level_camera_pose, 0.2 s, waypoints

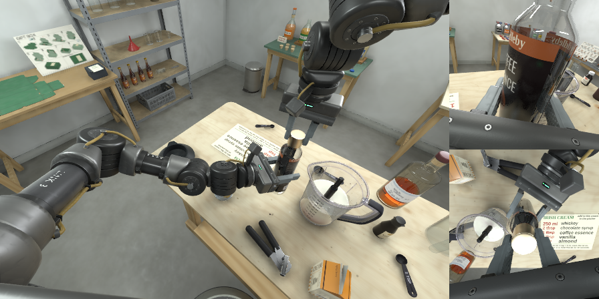R 178 338 340, 0 100 -1, -88 0 48, 34. L 193 473 343, 94 17 28, 29 -1 -96, 56. Base. Head 5 49. Camera 692, 0 75 66, 100 0 0
R545585335500600499412500548034 L548618336594517528529499404056 B500500500 E500500

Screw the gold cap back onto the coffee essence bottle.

R544587335500600499417500556027 L548618336594517528529500404048
